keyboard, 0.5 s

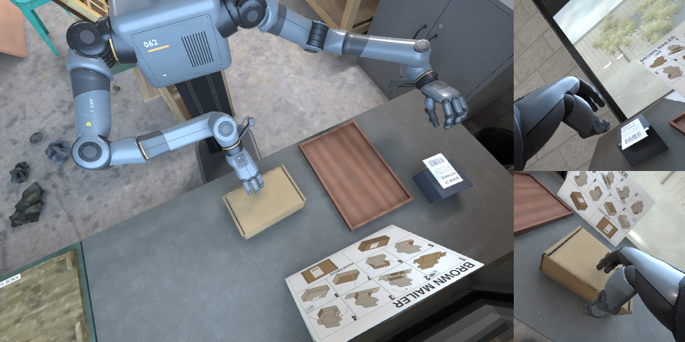R -72 779 304, 1 100 0, 49 0 -87, 76, tips 17 1 124, 28 92 125, 6 97 125, -17 93 121. L 550 697 438, 27 64 -71, -23 77 60, 28, tips 17 -24 124, 25 -69 125, 6 -69 124, -15 -69 121. Base. Camera 1690, -6 92 38, 100 7 0

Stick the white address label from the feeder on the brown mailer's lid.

R> a12 r63 s21 q17 x41 thumb 0 14 0 index -1 -17 0 middle 0 -19 0 ring 1 -17 0
